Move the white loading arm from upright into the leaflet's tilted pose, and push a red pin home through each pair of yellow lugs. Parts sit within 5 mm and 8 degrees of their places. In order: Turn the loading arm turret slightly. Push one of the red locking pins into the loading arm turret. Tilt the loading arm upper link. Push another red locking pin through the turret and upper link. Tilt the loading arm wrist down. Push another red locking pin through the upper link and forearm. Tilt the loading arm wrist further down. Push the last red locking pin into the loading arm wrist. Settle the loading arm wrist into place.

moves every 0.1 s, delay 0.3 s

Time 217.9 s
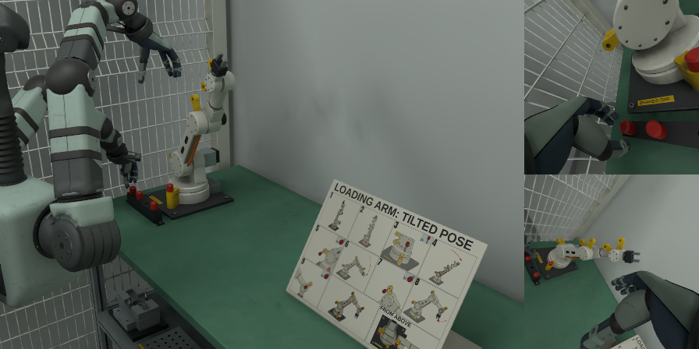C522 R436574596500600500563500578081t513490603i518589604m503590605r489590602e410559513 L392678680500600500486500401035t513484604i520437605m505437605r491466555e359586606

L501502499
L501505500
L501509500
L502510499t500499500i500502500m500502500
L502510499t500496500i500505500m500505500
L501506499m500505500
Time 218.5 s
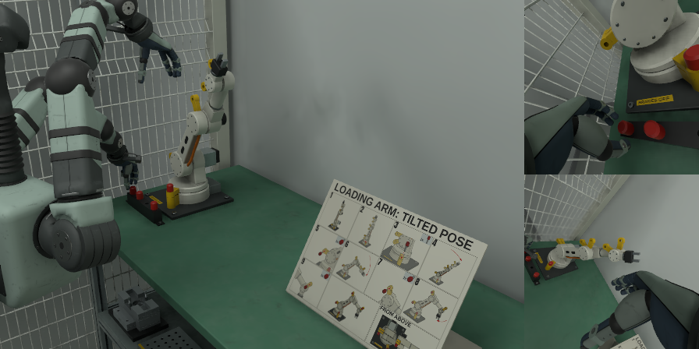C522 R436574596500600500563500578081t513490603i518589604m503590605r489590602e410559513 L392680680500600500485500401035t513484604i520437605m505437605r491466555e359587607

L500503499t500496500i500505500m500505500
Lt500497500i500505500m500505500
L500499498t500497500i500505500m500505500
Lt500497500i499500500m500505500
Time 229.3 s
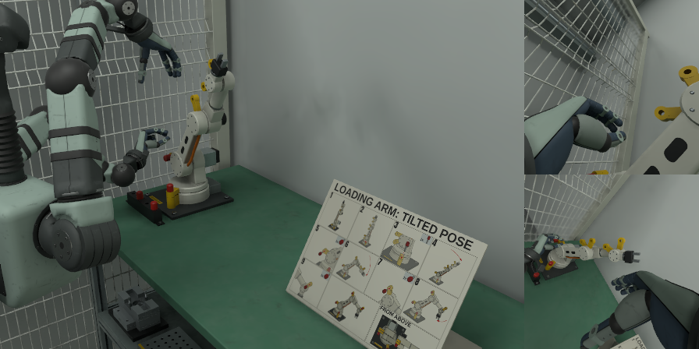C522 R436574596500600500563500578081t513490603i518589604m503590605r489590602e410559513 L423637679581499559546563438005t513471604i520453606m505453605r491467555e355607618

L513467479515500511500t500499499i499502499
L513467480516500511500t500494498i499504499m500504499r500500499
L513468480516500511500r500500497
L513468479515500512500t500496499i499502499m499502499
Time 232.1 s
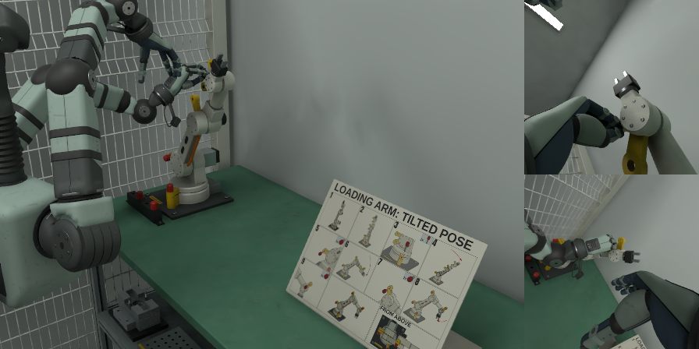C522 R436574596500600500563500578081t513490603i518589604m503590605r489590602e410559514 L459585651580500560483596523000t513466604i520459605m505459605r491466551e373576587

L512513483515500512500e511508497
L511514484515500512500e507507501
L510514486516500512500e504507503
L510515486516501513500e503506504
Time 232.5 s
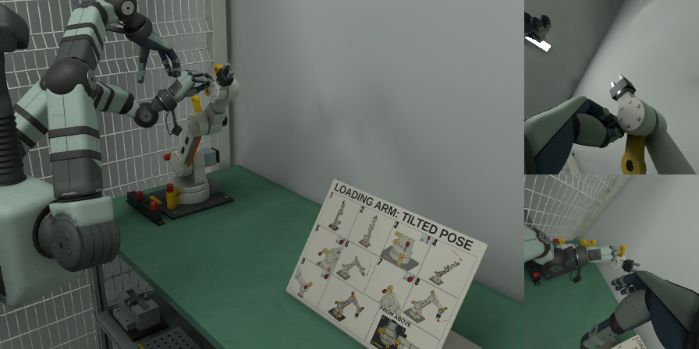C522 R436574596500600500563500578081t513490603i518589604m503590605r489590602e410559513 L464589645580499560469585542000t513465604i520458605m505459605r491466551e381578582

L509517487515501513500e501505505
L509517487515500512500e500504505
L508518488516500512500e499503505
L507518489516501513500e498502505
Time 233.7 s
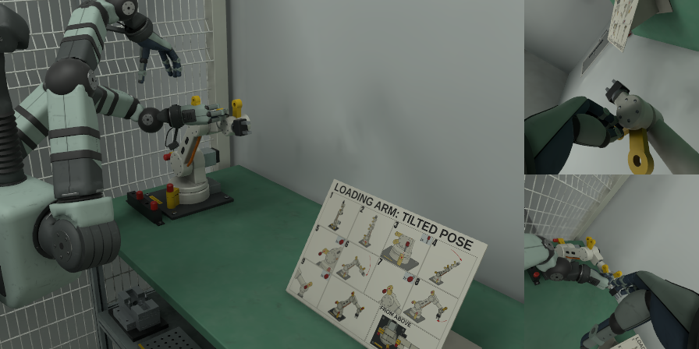C522 R436574596500600500563500578081t513490603i518589604m503590605r489590602e410559514 L474610631580499560441517579000t513465604i520458605m505459605r491466551e380579585

L501522497512500510500e500502502
L500519498510500508500e501503502
L500515499509500507500e501503502
L500513500507500506500e501503502
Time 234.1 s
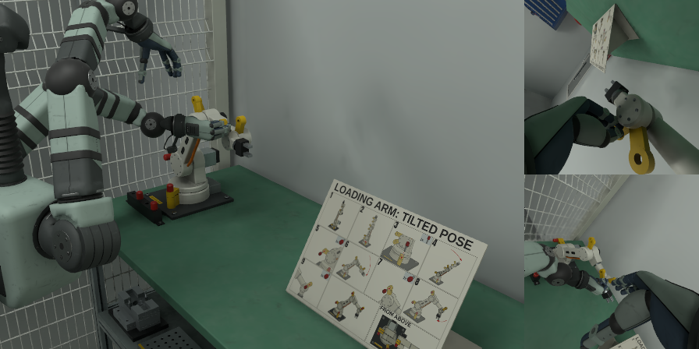C522 R437574596500600500563500578081t513490603i518589604m503590605r489590602e410559514 L475618630580499560441493580000t513465604i520458605m505459605r491466551e380579584

L499510500506500505500e501502502
L499509500505500504500e501502503
L499507500504500502500e500502504
L499505500502500501500e500503503
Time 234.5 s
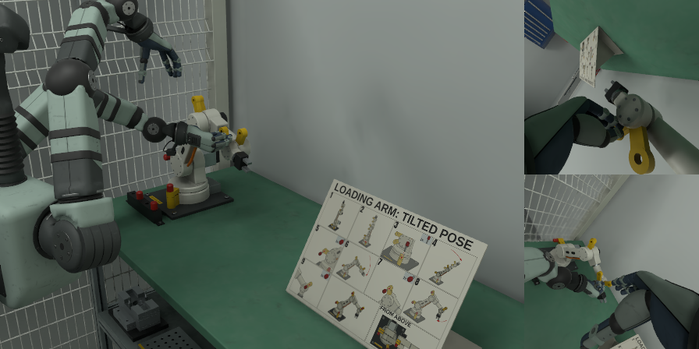C522 R437574596500600500563500578081t513490603i518589604m503590605r489590602e410559514 L475625629580500560442476578000t512465604i520458605m505459605r491466551e380580585

Le500502502
hold
hold
hold
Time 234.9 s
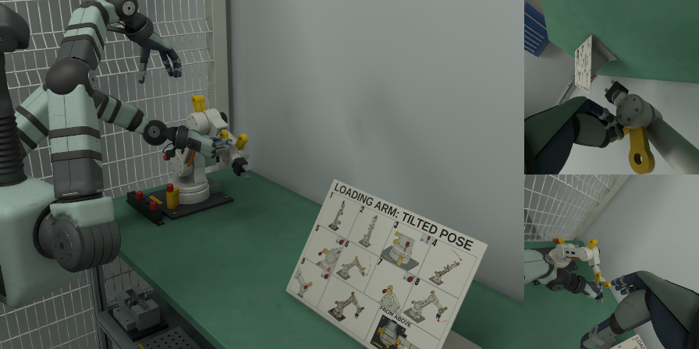C522 R437574596500600500563500578081t513490603i518589604m503590605r489590602e410559514 L475628629580500560443469576000t512465604i520458605m505459605r491466551e380580585

hold
L499500499501500501500
L499502499502500501500
L499503500502500502500
L499505500502500502500
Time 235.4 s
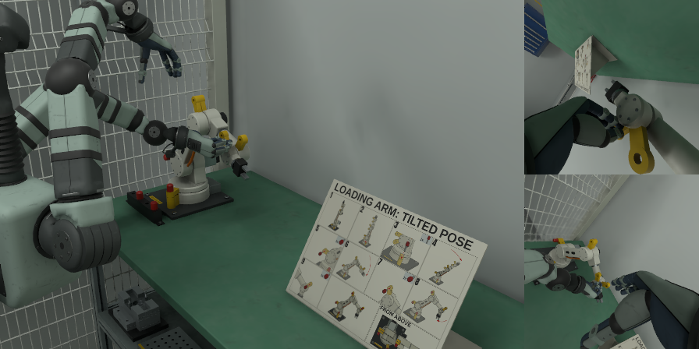C522 R437574596500600500563500578081t513490603i518589604m503590605r489590602e410559514 L475629629580500560443469576000t512465604i520458605m505459605r491466551e380580585

L499504500502500502500
L499503500502500501500
hold
hold
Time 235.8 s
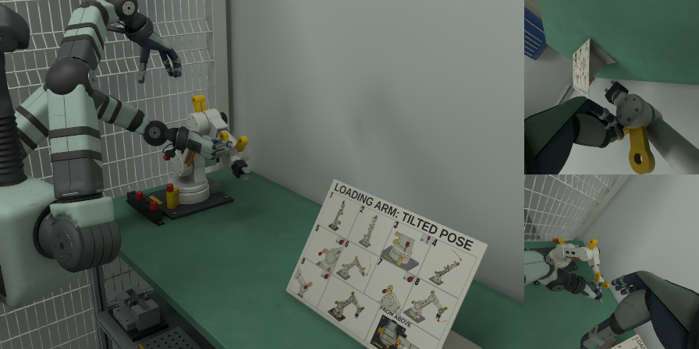C522 R437574596500600500563500578081t513490603i518589604m503590605r489590602e410559514 L475630629580500560444466575000t512465604i520459605m505459605r491466551e381580585

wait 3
L499501500
hold
L499502500501500501500
hold
hold
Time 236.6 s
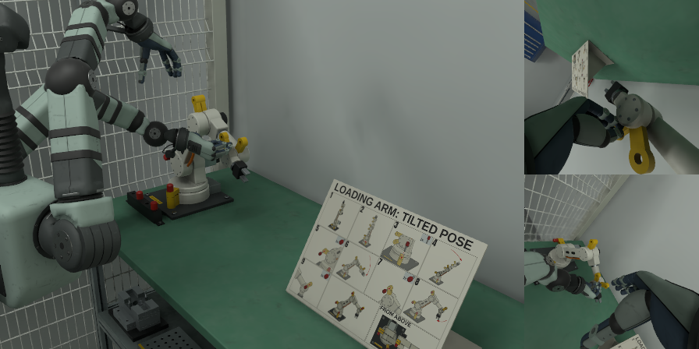C522 R437574596500600500563500578081t513490603i518589604m503590605r489590602e410559514 L475630629580500560444464575000t512465604i520459605m505459605r491466551e381580584

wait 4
L499497498
L499494496
L495492492e493493500
L489493487e487489501
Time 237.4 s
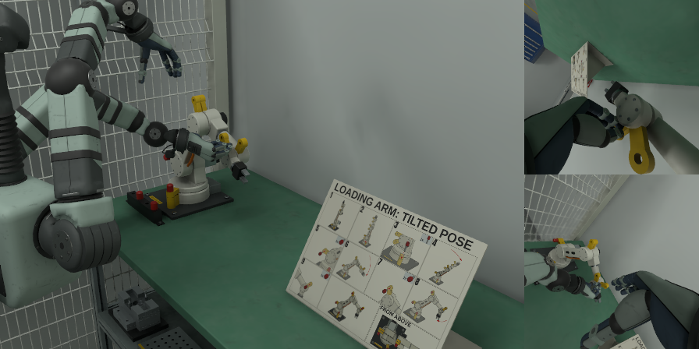C522 R437574596500600500563500578081t513490603i518589604m503590605r489590602e410559514 L475631630580500559445463575000t512465604i520458605m505459605r491466551e381580584

L481495486498499500500
L477500488496497500500
L477504495493494500500t500502500i500496501m501496500r500500501
L479508503489492501500t500512500i501487501m501486501r500500503
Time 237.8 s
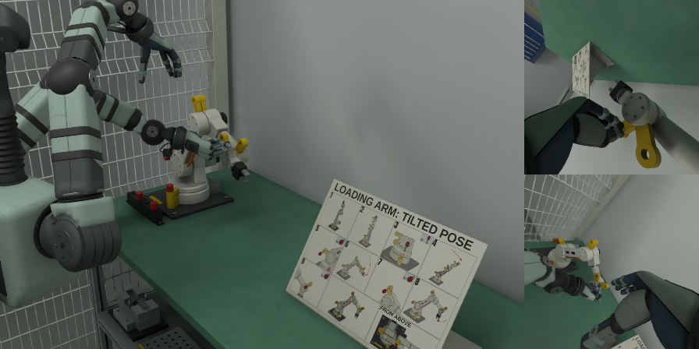C522 R437574596500600500563500578081t513490603i518589604m503590605r489590602e410559514 L472629626580500560444463575000t512465604i520458605m505459605r491466551e376575583

L480510509486490501500t500518500i502483500m500482500r500501504
L480510513485489501500t500516500i500485500m500484500
L480510513485488502500i499489499r500500502
L479510512484488502500
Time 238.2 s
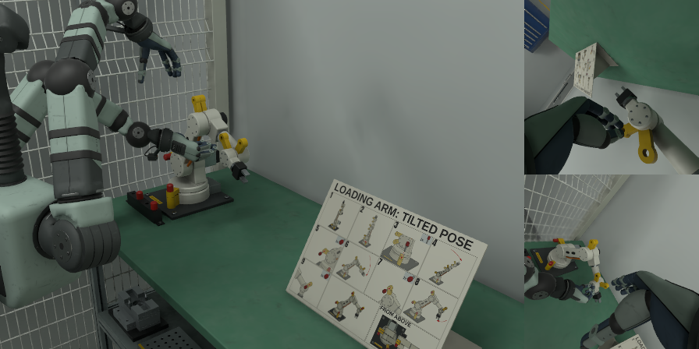C522 R436574596500600500563500578081t513490603i518589604m503590605r489590602e410559514 L463630625575507565439471574002t512468604i520454606m505454605r491466552e373572582

L480510512484488501500m500498500
L480510513485488501500i500499500
L480510514485488502500
L480510514484488502500
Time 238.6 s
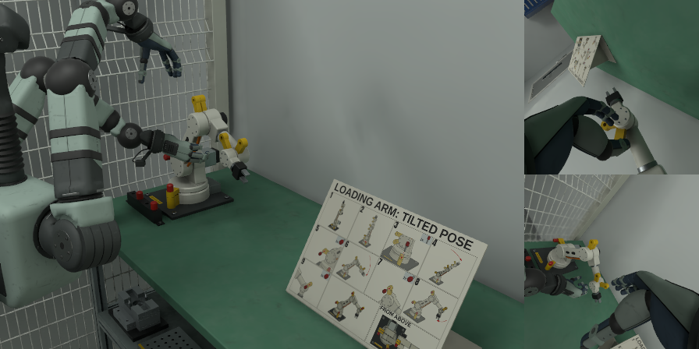C522 R436574596500600500563500578081t513490603i518589604m503590605r489590602e410559514 L454636632563525573428485567033t512484604i520438605m505438605r491466555e369570583

L480510514485488501500
L480510514485488501500
L480510514485488502500
L481510514484488502500
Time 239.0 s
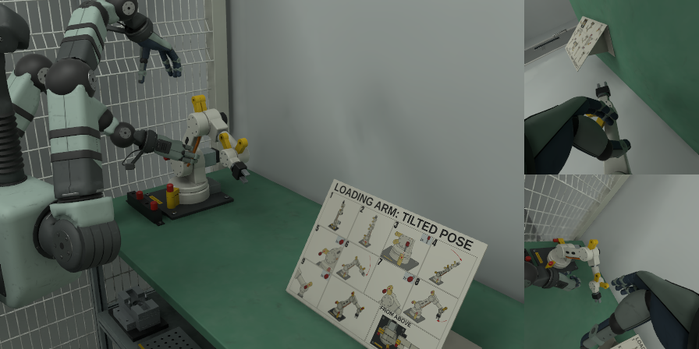C522 R436574596500600500563500578081t513490603i518589604m503590605r489590602e410559514 L446641638549544575417498556035t512484604i520437605m505437605r491466555e365569585

L481510514484488501500
L480511514485488501500
L480511514485488502500
L480510514485488502500
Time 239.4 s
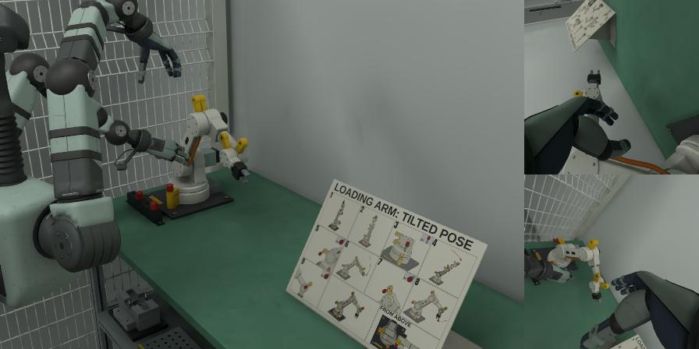C522 R436574596500600500563500578081t513490603i518589604m503590605r489590602e410559514 L437646645535561571408507539035t512485604i520437605m505437605r491466555e361569588

L481510514485488501500
L480510515485488501500e488508515
L480510515484489501500
L480511515484489502500
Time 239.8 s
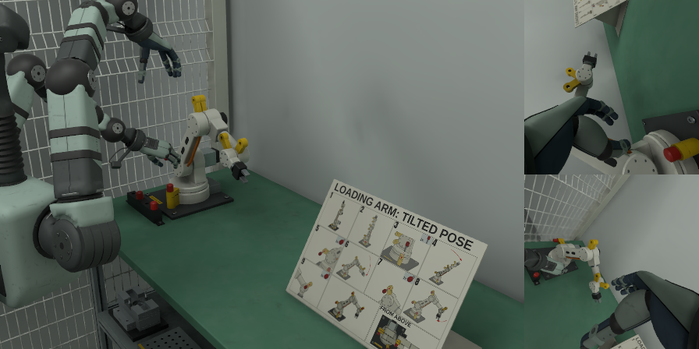C522 R436574596500600500563500578081t513490603i518589604m503590605r489590602e410559514 L427653652521579558402513518035t512485604i520437605m505437605r491466555e356571593

L480511515485488502500
L480511515485488502500
L481510514485488501500
L480511515485488501500
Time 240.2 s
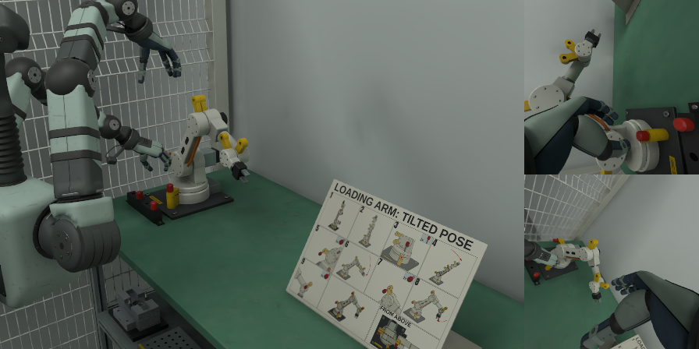C522 R436574596500600500563500578081t513490603i518589604m503590605r489590602e410559514 L419657658512590542401513501035t512485604i520437605m505437605r491466555e352573598

L480511515485488501500
L480512515485489502500
L483513513487490501500
L485515509489491501500
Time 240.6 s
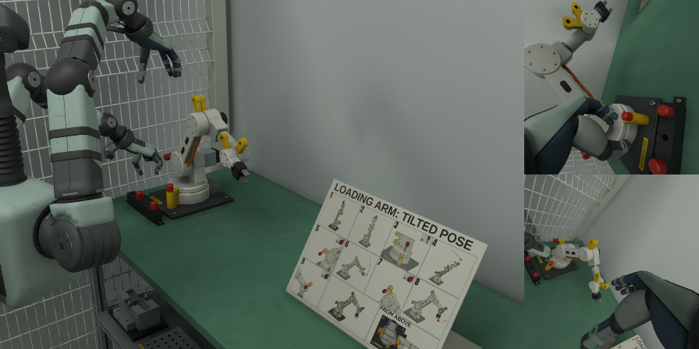C522 R436574596500600500563500578081t513490603i518589604m503590605r489590602e410559514 L410663664504597523402509481035t512485604i520437605m505437605r491466555e348578604

L490519504493495501500
L494522501497498500500
L498519498
L499513498
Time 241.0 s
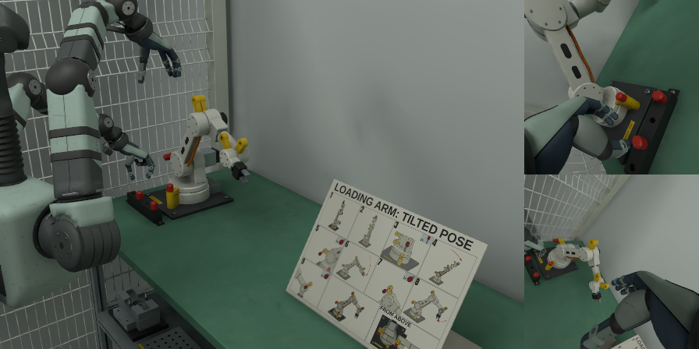C522 R436574596500600500563500578081t513490603i518589604m503590605r489590602e410559513 L402669670501600503406501465035t512485604i520437605m505437605r491466555e345585610

L500507498
hold
hold
hold
